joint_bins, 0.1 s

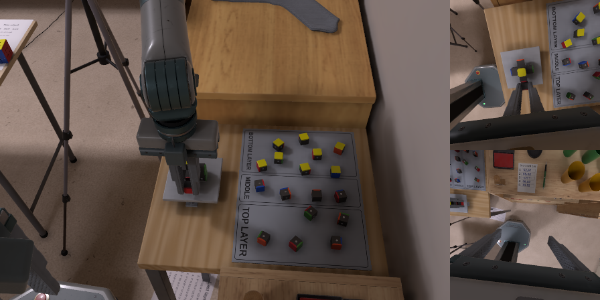R joints 100 36 -78 131 -72 98 -83, 422 -131 1196, 0 0 -100, 0 -100 0, 128. L joints 70 53 -90 125 -109 84 -12, 466 254 924, 0 0 -100, 100 8 0, 17. Torso joints 814. Base. Camera 648 -196 1603, -14 62 -77, 98 17 -5

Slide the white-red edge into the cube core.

128 128 128 128 128 128 128 255 128 128 128 128 128 128 128 19 128 128 128 128
